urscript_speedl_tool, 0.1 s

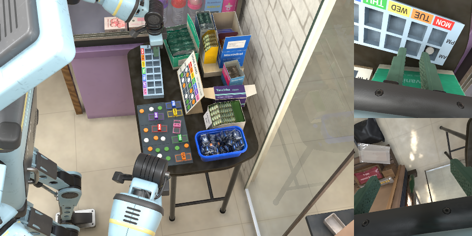R -42 1117 414, 0 100 0, -6 0 100, 110. L -57 1308 1122, 1 100 0, -15 0 99, 22. Base. Camera 2066, 2 85 52, 100 -2 0

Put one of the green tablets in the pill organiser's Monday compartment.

speedl(in_tool([0.000, 0.000, 0.000, 0.00, 0.00, 0.00]), a=5) # right
rq_move(0) # right
speedl(in_tool([0.015, -0.242, 0.001, 0.00, -0.01, 0.11]), a=5) # left
rq_move(203) # left
set_base([0.000, 0.000, 0.00])
